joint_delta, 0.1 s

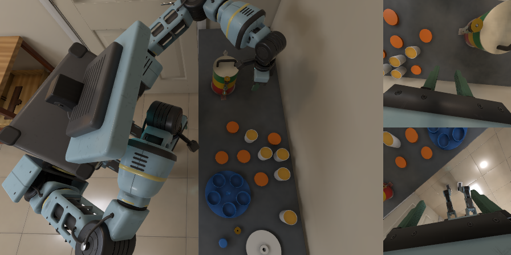R joints 142 4 -81 97 -65 97 -84, 361 57 294, 0 0 -100, 0 -100 0, 110. L joints -20 123 49 87 112 -87 -140, 524 428 222, 1 0 -100, -31 95 0, 37. Torso joints 399. Base. Camera 526 -75 943, -20 29 -94, 90 43 -6

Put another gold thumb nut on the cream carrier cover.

R500501500501500500500500 L500501500500500500501500 B501498455
